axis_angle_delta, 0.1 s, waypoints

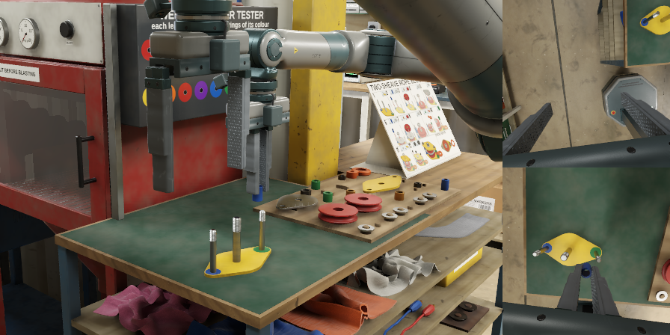R 580 52 146, -1 0 -100, -11 -99 0, 18. L 408 419 282, 0 0 -100, 0 -100 0, 128. Base. Camera -68 985 474, 56 -79 -25, -81 -58 2

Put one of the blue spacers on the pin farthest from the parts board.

right position: 1.4 10.6 -1.0; rotation: 0.10 -0.56 0.82 1.4; gripper: 1.0
left position: 0.0 0.0 0.0; rotation: -0.12 -0.99 -0.05 0.1
base: 0.0 0.0 0.0
